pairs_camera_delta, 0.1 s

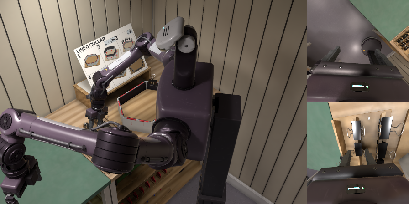R -310 134 1704, -19 85 49, 67 -26 70, 42. L -373 277 960, 0 75 67, 17 -66 73, 110. Base. Camera 1313, 0 -75 -67

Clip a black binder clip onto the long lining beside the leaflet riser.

R: position x=+0 y=-1 z=-1 grip=-19 | L: position x=+0 y=+0 z=+0 rotation rx=-0.1 ry=+0.0 rz=+0.0 | base forward=+0 left=+0 turn_left=+0.0
